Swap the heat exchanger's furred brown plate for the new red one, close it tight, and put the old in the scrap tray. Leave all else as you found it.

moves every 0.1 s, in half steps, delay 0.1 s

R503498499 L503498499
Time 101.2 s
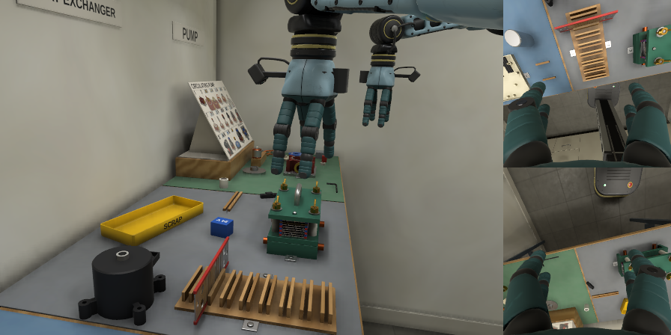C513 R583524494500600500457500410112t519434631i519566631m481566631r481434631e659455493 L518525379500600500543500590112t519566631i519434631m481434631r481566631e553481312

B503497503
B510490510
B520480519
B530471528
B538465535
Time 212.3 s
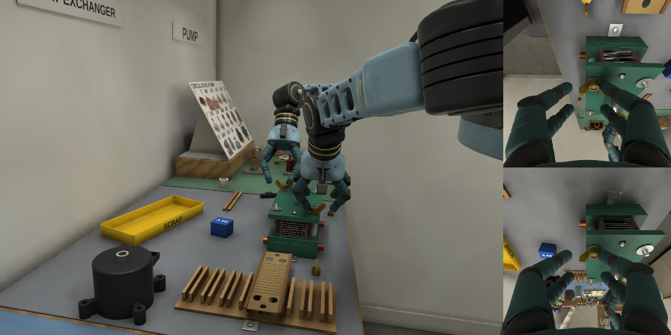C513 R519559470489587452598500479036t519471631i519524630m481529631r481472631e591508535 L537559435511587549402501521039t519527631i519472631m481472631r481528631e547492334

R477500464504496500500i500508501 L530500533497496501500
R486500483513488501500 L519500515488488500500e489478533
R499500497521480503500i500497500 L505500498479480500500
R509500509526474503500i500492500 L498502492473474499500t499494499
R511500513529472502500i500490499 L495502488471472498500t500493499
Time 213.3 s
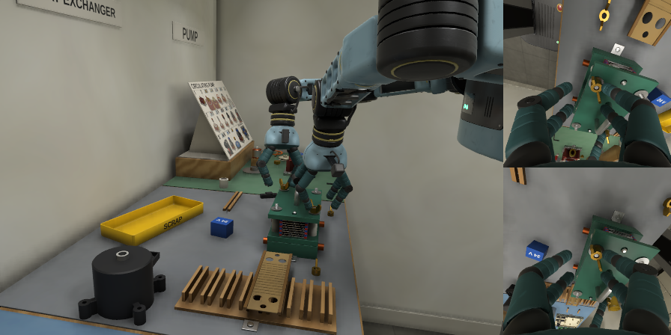C513 R519561468499597478599504510041t519471631i519529631m481529631r481472631e581504527 L537561436501598522401503490039t518527630i519472631m481472631r481528631e542484350

R515502511530474501500 L491502488470472499500t500501501
R515502511529472502500 L491502488470474499500
R513502510524478502500 L491502491475478500500t500502500
R509500505515486502500 L495500493
R504498500507494499500
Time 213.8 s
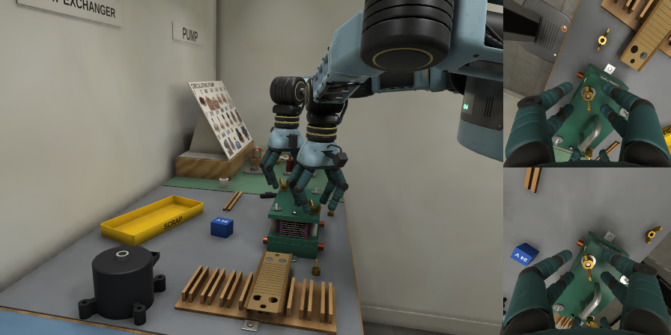C513 R521562471500600498596501529040t519471631i519528631m481529631r481472631e578500524 L534561433500600501404500471040t518528631i519472631m481472631r481528631e541482359

R503498499
hold
hold
R503500499500492500500t500505500i500495500m500495500r500505500 L502500501500496500500t500496500i500505500m500505500r500495500
R503500499500486500500 L502500501500494500500
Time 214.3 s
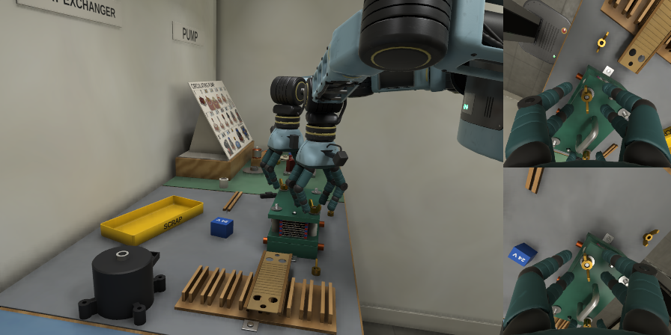C513 R522561471500600500595500531040t519472631i519528631m481528631r481472631e577500523 L534561432500600500405500470040t518528631i519472631m481472631r481528631e541481360

R503500499500480500500t500505500i500495500m500495500 L503500499500492500500t500496500i500505500m500505500r500495500
R503498499500480500500t500505500i500495500m500495500r500504500 L501500498500492500500t500496500i500505500m500505500r500495500
Rt500505500i500495500m500495500r500504500 Lt500496500i500505500m500505500r500495500
Rt500505500i500495500m500495500r500504500 Lt500496500i500505500m500505500r500495500
Rt500505500i500495500m500495500r500504500 L503498499t500496500i500505500m500505500r500495500
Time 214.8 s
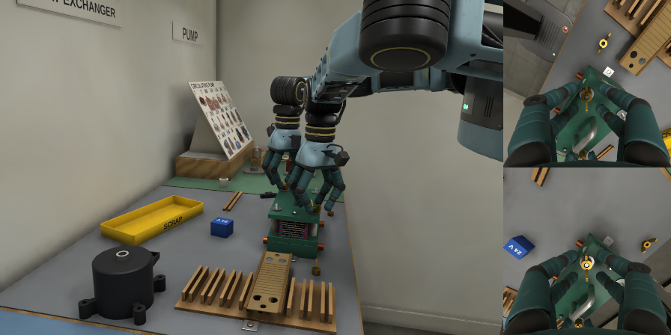C513 R522561471500600500591500542023t519480631i519520631m481521631r481479631e577500523 L534562433500600500406500465026t518522631i519480631m481480631r481520631e541481360

Rt500505500i500495500m500495500r500504500 Lt500496500i500505500m500505500r500495500
Rt500505500i500495500m500495500r500504500 Lt500496500i500505500m500505500r500495500
Rt500505500i500495500m500495500r500504500 Lt500496500i500505500m500505500r500495500
Rt500505500i500495500m500495500r500504500 Lt500496500i500505500m500505500r500495500
Rt500505500i500495500m500495500r500504500 Lt501496500i500505500m500505500r500495500
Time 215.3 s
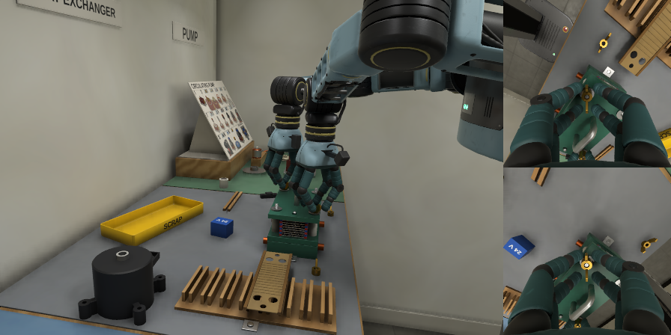C513 R522561471500600500590500543009t519488631i519513631m481514631r481485631e577500523 L534561433500600500406500465012t518515631i519487631m481487631r481513631e541481360

Rt500505500i500495500m500495500r500504500 Lt501496500i500505500m500505500r500495500
Rt500499500i500495500m500495500r500504500 Lt500496500i500505500m500505500r500495500
Rt500499500i500495500m500495500r500504500 Lt500496500i500501500m500502500r500495500
R503500499500504500500i500501500m500500499r500504501 L503500499500504500500t500496501m500499500r500501500
R501500498500524500500i500501500m500501500r500502501 L501500498500524500500t500496500i500500499r500500499
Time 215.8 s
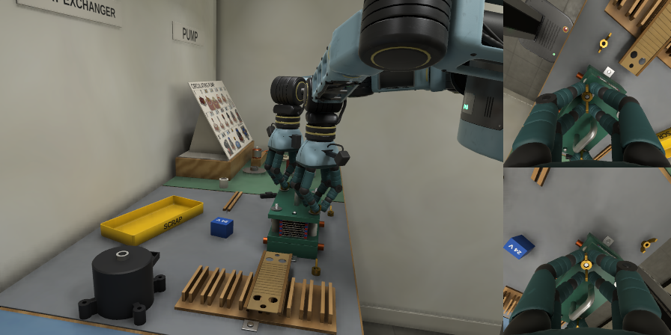C513 R522561471500600500591500542002t519489631i519508632m481508631r481490631e577500523 L534561433500600500406500465003t519509631i519491632m481491632r481509632e541481360

R501500498500550500500t500511495i500484492m500484492r500514493 L501500498500552500500t500500499i500504499m500503499r500496499
R503500499500576500500t500520489i500470481m500469481r500527482 L503500499500576500500t500491495i500519491m500518492r500480491
R503498499502592501500t500527482i500463471m500460469r500534472 L503500499500592500500t500482489i500534479m500531480r500467479
R501498498502598501500t500527483i500466473r500533475 L503500499500598500500t500477485i500541469m500536472r500459469
R501498498500598500500i500466473r500532475 L501500498500598500500e500500500
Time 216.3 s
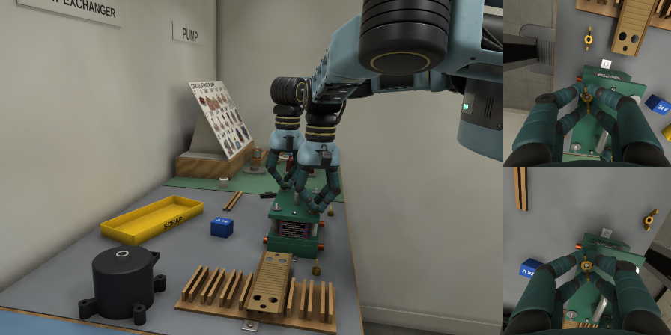C513 R522562471500600500600500497000t518491630i519504630m481508631r481494629e577501523 L534561433500600500401500512000t519505629i519491632m481495630r481509632e541482360

R501498498499596502500t500526484m500462470 L501498498502594501500t500479487r500459469
R500498500500592500500r500531476 L501498498502590501500t500480487r500460469
R500498500500584500500 L501498498500584500500
R500498500500578500500 L501498498499578502500
R500498500502570501500 L501498498499572502500
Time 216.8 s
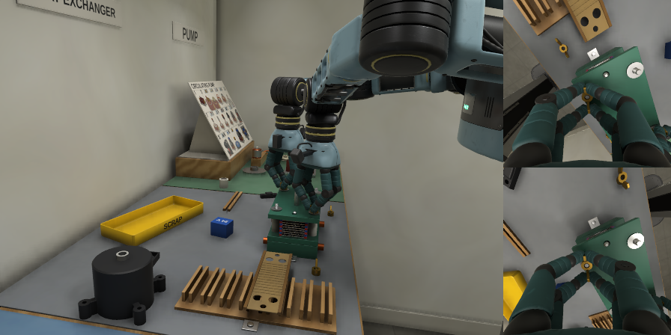C513 R522562471500600500576499434000t518490630i519503630m481509631r481495629e578502523 L534562433501600500430500571000t519504628i519491632m481496630r481510632e540483360

R500498500502566501500i500468475r500530478 L501498498500566500500
R500498500500560500500 L501498498500560500500m500532475r500458468
R500498500500554500500m500459469r500528479 L501498498500554500500
R500498500500538500500 L501498498502538501500
Lt499482488r500457467
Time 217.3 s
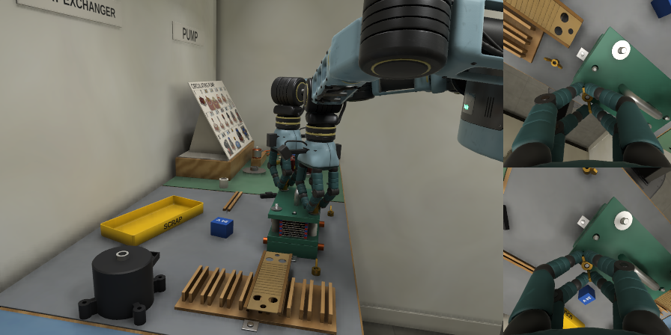C513 R522562471500600500541500409000t517489631i519502629m481511631r481497629e578503523 L534562433500600500467500594000t519503628i519489632m481498629r481512632e540484360

Ri500470477m500458468r500526481
Lt500483489i500542468m500529476
hold
Rt501523488i500477484m500466478r500521486 Lt500487492i500534478m500523483r500464477
R500496500t500508497i500492496m500487495r500507496 Lt500495498i500513495m500509496r500486495
Rt500499500i500501500m500501500r500499500 Lt500501500i500499500m500499500r500501500
Rt500497500i500503500m500503500r500497500 L500498500t500503500i500497500m500497500r500503500
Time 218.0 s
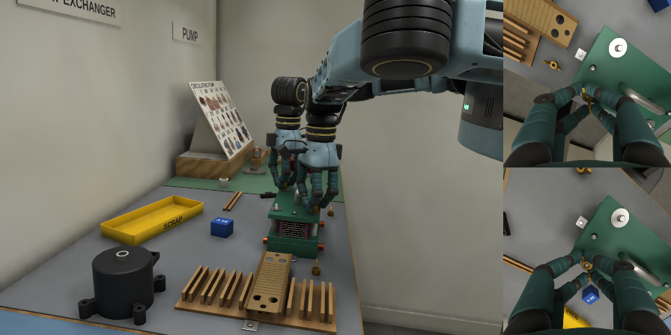C513 R522562471500600500537500407000t517487631i519502630m481512632r481496629e578503523 L534561433500600500470500596000t519503628i519488632m481498630r481513633e540484359

R500492500t500496499i500505499m500504499r500495500 L500494500t500505500i500496499m500495499r500504499
R500468500t501484499i500524500m500515498r500480501 L503470499t499519502i500486498m500478500r500514498
R506444501500498500500i500524501m500517498r500479502 L504444497500498500500t500521502i500482497m500476501r500515498
R530436512500478500500t501491500i500518501m500512499r500483501 L503436483500478500500t500516502i500488499m500482501r500510499
R557446525500456500500m500504500r500491501e532470541 L502446467498454499500t500508501i500496500e509470471
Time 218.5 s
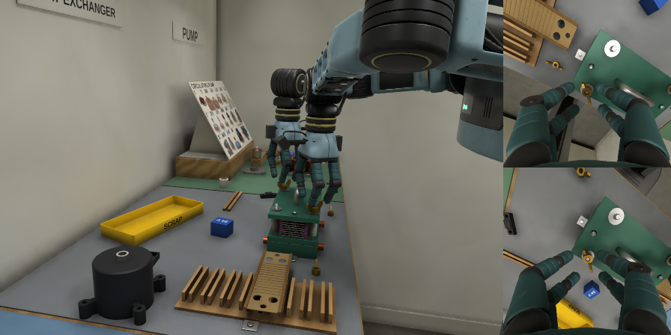C513 R522555472500600500536500407036t518471631i519523631m481528631r481478631e578501524 L533555432500600501471499596035t519523630i519472631m481477630r481527631e541482358

R581468536500436500500m500499500 L500468452498434499500e512474458
R594486541501426498500 L498488446498424499500i500502500
R599500544501420498500 L497500443500420500500t500501500
R601508545501418498500r500499500 L498508442500418500500
R598520546501418498500 L498518442500418500500
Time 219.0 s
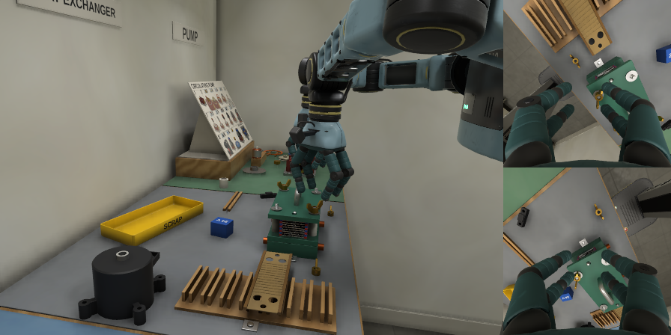C513 R540550480499600500577500436040t518471631i519528631m481529631r481473631e589497536 L533550422500600501427500568041t519528631i519471631m481473631r481529631e543477349

R596536542501422498500 L497534443498420499500
R575566533501440498500 L499564453498434499500r500499500
R550596521501460498500 L499594465498452499500
R525618509 L499616481500472500500
R510618503501492498500 L499618490e487548518
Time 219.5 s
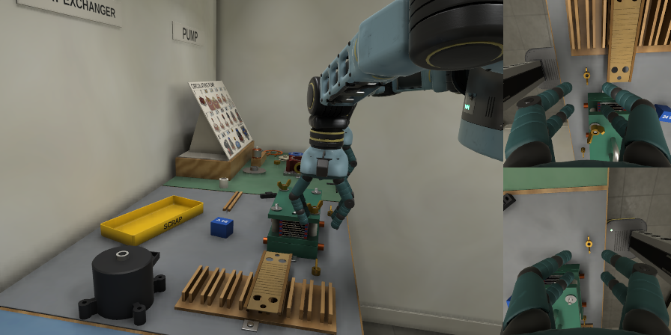C513 R556563488499600500597501477041t518471631i519528631m481529631r481472631e605500545 L532563412500600500403500524041t519528631i519472631m481473631r481528631e545481341

R504584500 L502584497
L504542497
hold
hold
L503498499
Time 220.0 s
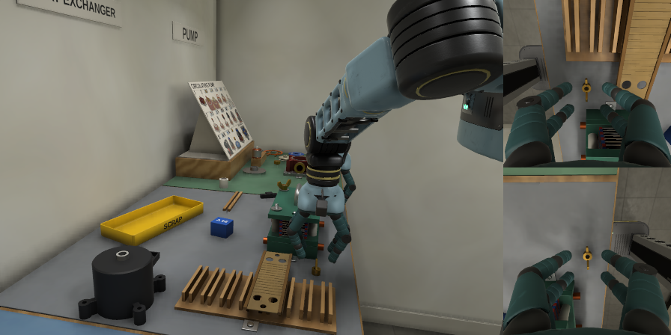C513 R557577488500600500598500479041t518471631i519528631m481529631r481472631e605505544 L532577411500600500402500521041t519528631i519472631m481473631r481528631e544488343

hold
hold
R499500497
R499498497 L500498500
hold
